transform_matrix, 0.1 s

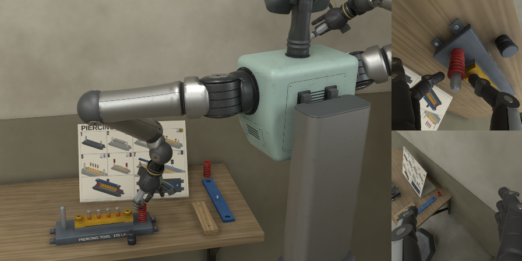R 412 -346 631, 71 34 -62, 52 -85 13, 126, tips 0 -75 145, 23 74 147, 0 74 147, -23 74 147. L 422 326 103, 32 17 -93, -51 86 -2, 39, tips 0 29 144, 23 -90 140, 0 -28 147, -23 -88 141. Base. Camera -1102 933 1106, 81 -43 -41, -47 -88 1
right matrix: 0.477 0.515 0.712 0.412 0.414 -0.846 0.335 -0.346 0.775 0.135 -0.617 0.631; gripper: 0.126; thumb: 0.000 -0.075 0.145; index: 0.023 0.074 0.147; middle: 0.000 0.074 0.147; ring: -0.023 0.074 0.147
left matrix: -0.797 -0.513 0.317 0.422 -0.484 0.858 0.171 0.326 -0.360 -0.017 -0.933 0.103; gripper: 0.039; thumb: 0.000 0.029 0.144; index: 0.023 -0.090 0.140; middle: 0.000 -0.028 0.147; ring: -0.023 -0.088 0.141
base: 0.000 0.000 0.000

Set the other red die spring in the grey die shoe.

right matrix: 0.476 0.515 0.713 0.411 0.414 -0.846 0.335 -0.346 0.776 0.136 -0.616 0.631
left matrix: -0.797 -0.515 0.316 0.422 -0.485 0.857 0.173 0.326 -0.360 -0.015 -0.933 0.151; gripper: 0.061; thumb: 0.000 0.042 0.145; index: 0.023 -0.099 0.132; middle: 0.000 -0.040 0.147; ring: -0.023 -0.097 0.134
